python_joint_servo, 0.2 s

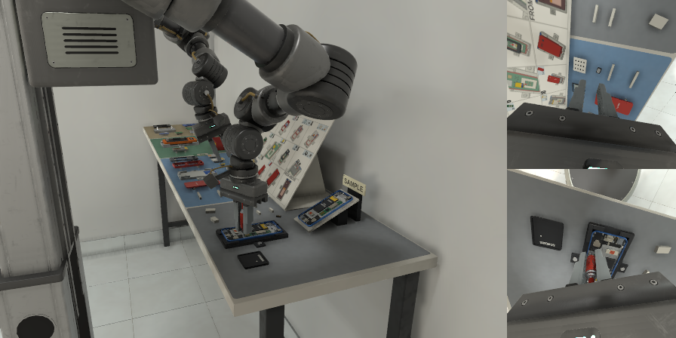R joints 62 -5 -111 94 -74 -29 160, 314 17 40, 0 0 -100, -51 86 0, 15. L joints 75 58 -123 136 -54 -57 -114, 338 348 133, 35 5 -94, -94 1 -35, 22. Torso joints 937. Base. Camera 105 -773 430, 27 92 -29, 96 -28 0
right.servo_j([1.083, -0.095, -1.935, 1.642, -1.293, -0.507, 2.785])
right.gripper.move(0.015)
left.servo_j([1.311, 1.008, -2.143, 2.378, -0.944, -0.998, -1.993])
left.gripper.move(0.022)
torso.move(0.937)
base.move(0.000, 0.000, 0.000)

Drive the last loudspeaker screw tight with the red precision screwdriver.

right.servo_j([1.085, -0.097, -1.935, 1.643, -1.297, -0.505, 2.784])
right.gripper.move(0.000)
left.servo_j([1.312, 1.007, -2.143, 2.378, -0.945, -0.997, -1.991])
